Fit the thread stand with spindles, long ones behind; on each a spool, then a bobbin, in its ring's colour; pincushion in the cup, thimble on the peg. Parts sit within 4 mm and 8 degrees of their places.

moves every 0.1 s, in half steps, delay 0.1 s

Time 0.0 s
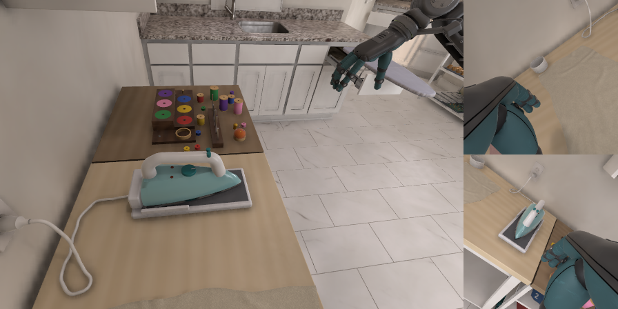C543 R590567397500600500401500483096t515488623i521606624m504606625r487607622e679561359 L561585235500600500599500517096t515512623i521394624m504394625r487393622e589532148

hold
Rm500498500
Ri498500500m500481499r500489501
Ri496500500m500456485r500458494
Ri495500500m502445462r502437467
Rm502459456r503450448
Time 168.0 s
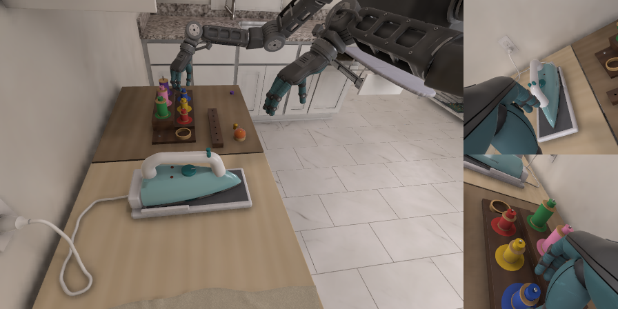C543 R454621489499600497450497414047t515515624i523577625m506577625r490540566e552577528 L543579389500600500590500543096t515512623i521394624m504394625r487393622e602527316

hold
hold
R506490501t500502500i500499500
R515478509t500504500m500499500r500500499
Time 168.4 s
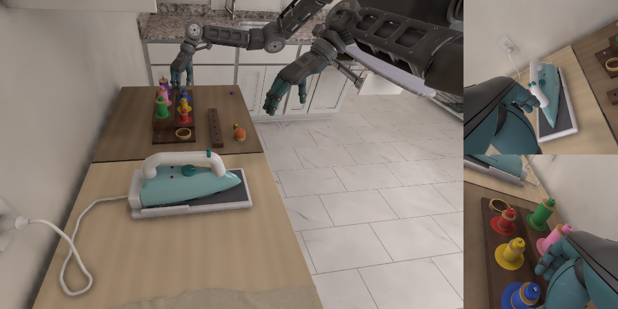C543 R454620489498600498449498414047t515515624i523577625m506577625r490540566e552577529 L543579389500600500591500543096t515512623i521394624m504394625r487393622e602527316

R538476523501500498500t500500501i501500500m500501500r500500499
R562484537t500504500i500498500m500498500
R580496546t500499500i500499500m500499500r500500501
R588506548r500500501
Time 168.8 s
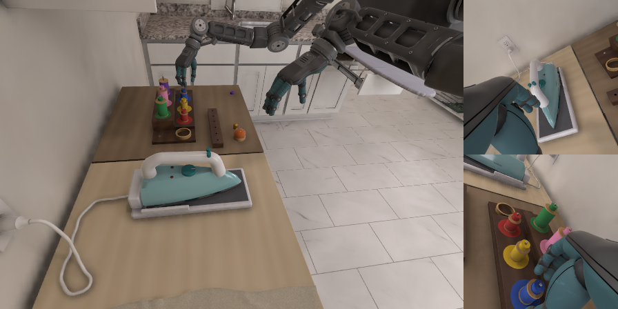C543 R463616495499600499449498414043t516518624i524576625m506577625r490540565e563578537 L543579389500600500591500543096t515512623i521394624m504394625r487393622e602527316

R589512549501500498500i500501500
R589518549
R588524548503498499500
R585528549e590498514
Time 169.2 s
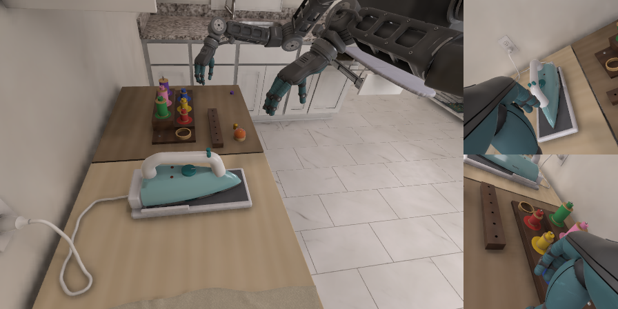C543 R482619505499600499449499414045t515517624i524577625m506576625r490540566e583578544 L543579389500600500591500543096t515512623i521394624m504394625r487393622e602527316

R584530546
R584536546501500498500
R576540544
R566540537
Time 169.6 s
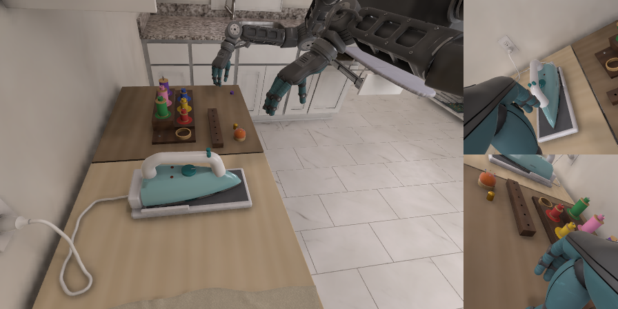C543 R500626514499600500450500414045t515517624i524577625m506576625r490540566e601577546 L543579389500600500591500543096t515512623i521394624m504394625r487393622e602527316

R547536523501500498500
R527530514
R510520506
R503512502
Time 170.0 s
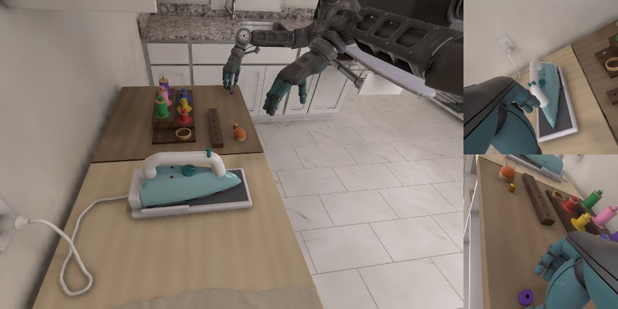C543 R509633519500600501450500414045t515517624i524577625m506576625r490540566e607576545 L543579389500600500590500543096t515512623i521394624m504394625r487393622e602527316

hold
R500502500
hold
hold
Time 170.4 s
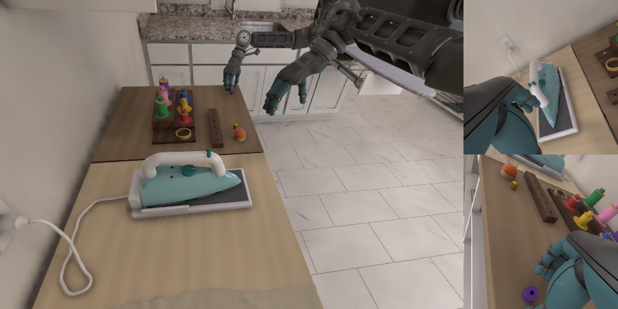C543 R509634519500600501450501413045t515517624i524577625m506576625r490540566e607576545 L543579389500600500591500543096t515512623i521394624m504394625r487393622e602527316

hold
R499506497t500512500i500488500m500489500
R499512497
R499516497t500511500i500488500m500489500
R500518500t500503500m500496500
R500516500t500502500i500496500m500496500
